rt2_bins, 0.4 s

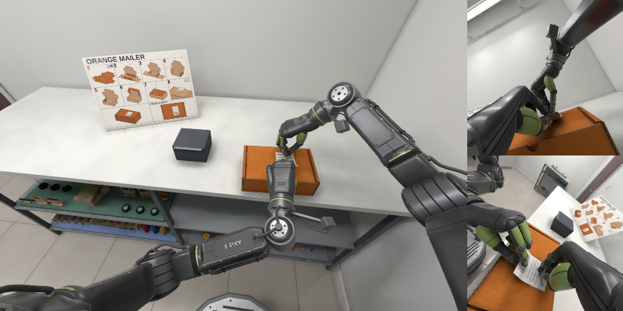R 560 -115 898, -6 1 -100, 4 100 1, 0, tips 15 42 123, 22 52 126, 4 50 125, -13 51 122, -27 53 109. L 504 -115 895, 83 -22 -51, -54 -17 -82, 0, tips 15 -41 124, 16 -53 125, 6 -44 67, -10 -42 60, -22 -41 54. Base. Head 7 46. Camera 102 8 1337, 69 8 -72, 12 -99 0

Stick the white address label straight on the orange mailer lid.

0 127 130 118 128 128 128 255 128 128 128 128 128 128 128 128 128 128 128 128 128 128 128 127 128 126 129 132 128 255 128 128 128 128 128 128 128 128 128 128 128 128 128 128 128 128 128 128 128 128
